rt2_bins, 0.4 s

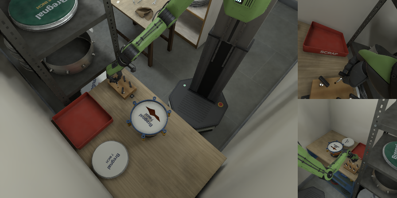R 517 -426 120, 0 0 -100, 70 -72 0, 6, tips 15 36 124, 24 56 126, 6 57 125, -10 43 56. Base. Camera 944 79 1116, -38 -25 -89, -55 84 0

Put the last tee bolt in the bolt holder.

0 128 128 125 129 128 129 255 128 128 128 128 128 128 128 128 128 128 128 128 128 128 128
